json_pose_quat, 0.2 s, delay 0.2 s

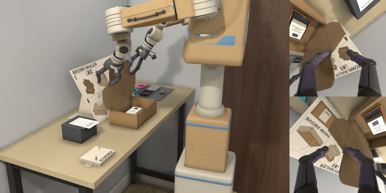R 470 -246 226, 56 14 -82, -56 79 -25, 48, tips 0 -33 146, 0 32 147. L 501 5 226, 52 -25 -82, 72 65 25, 48, tips 0 32 146, 0 -32 147. Base. Camera -135 1331 666, 30 -89 -33, -95 -31 0
{"right": {"position": [0.470, -0.246, 0.226], "rotation": [0.298, -0.319, 0.899, -0.030], "gripper": 0.048, "thumb": [0.000, -0.033, 0.146], "index": [0.000, 0.032, 0.147]}, "left": {"position": [0.501, 0.005, 0.226], "rotation": [0.302, 0.419, 0.857, -0.001], "gripper": 0.048, "thumb": [0.000, 0.032, 0.146], "index": [0.000, -0.032, 0.147]}, "base": [0.000, 0.000, 0.000]}

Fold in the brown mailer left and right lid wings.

{"right": {"position": [0.468, -0.246, 0.194], "rotation": [0.299, -0.302, 0.905, -0.024]}, "left": {"position": [0.498, 0.003, 0.194], "rotation": [0.300, 0.399, 0.867, -0.007], "thumb": [0.000, 0.033, 0.146]}}
